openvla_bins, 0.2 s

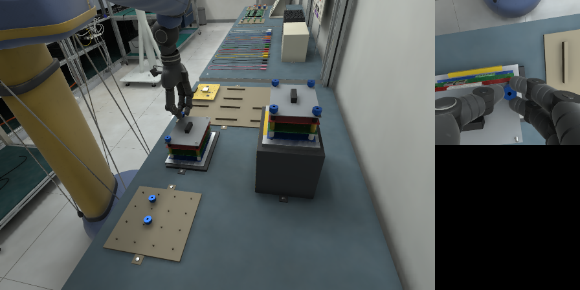R -131 -121 856, 7 78 62, 40 -59 70, 6, tips 0 -16 176, 15 12 178, -15 13 178. Base. Camera 538, -7 -78 -62

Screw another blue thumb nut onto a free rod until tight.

127 128 129 133 185 173 0 128 128 128 128 128 128 128 128 128 128 128 128
